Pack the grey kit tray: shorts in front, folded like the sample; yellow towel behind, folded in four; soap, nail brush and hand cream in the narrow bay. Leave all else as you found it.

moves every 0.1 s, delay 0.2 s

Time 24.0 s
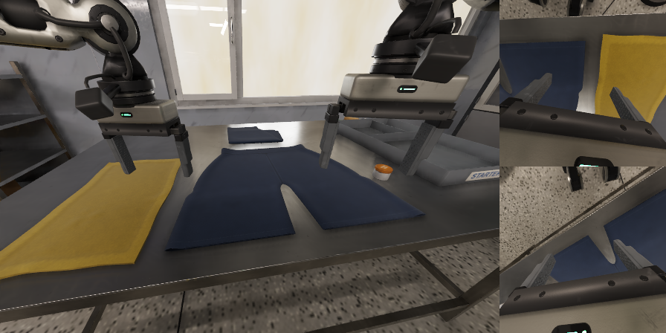C530 R545533306500600500401500517110e599491260 L454542318502600503400502505110e399487269 E510530

L479491509504478494500e487504483
L476490509504475493500e485507482
L473490509503472491500e483511482
L472491509503470489500e482513481
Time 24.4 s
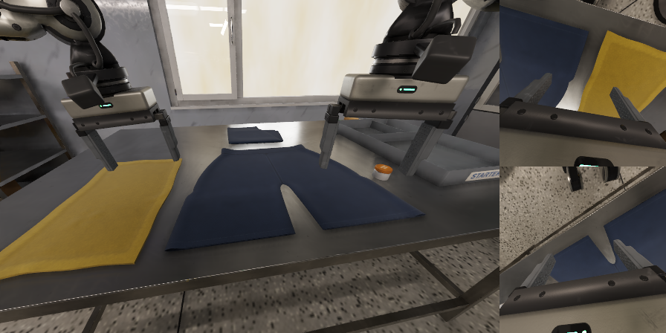C530 R545533306500600500401500517110e599491260 L446538322509599510404512474110e393489263 E510530

L471492509502468488500e481516481
L470493509501467486500e481519481
L469495508500466484500e481523482
L470498508499465482500e482526483
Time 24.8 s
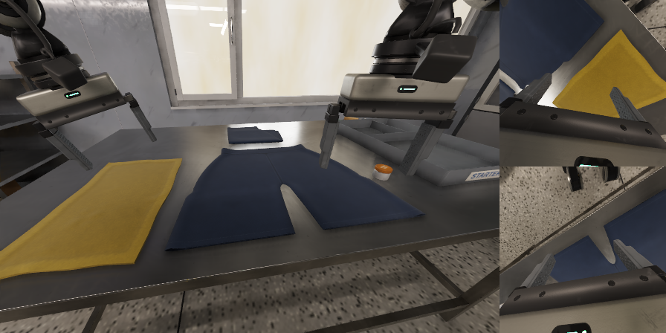C530 R545533306500600500401500517110e599491260 L435535325519596519425526439110e387494257 E510530

L473501508497464480500
L476504509495465478500
L479507511493466477500
L484510512491467476500e488535498
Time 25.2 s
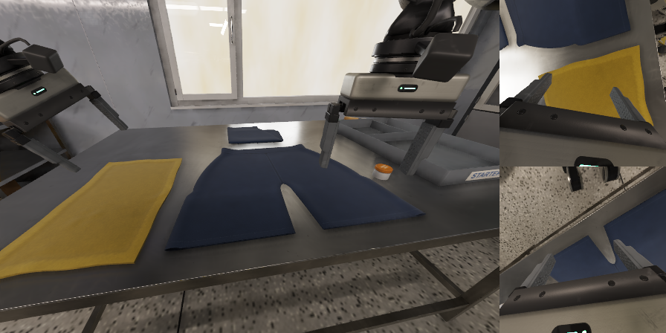C530 R545533306500600500401500517110e599491260 L423534329533590530475539411110e379505250 E510530

L491512514490469475500e491536504
L497513517488472475500e494536509
L502514520486474475500e497535516
L509515523486477476500e501534521
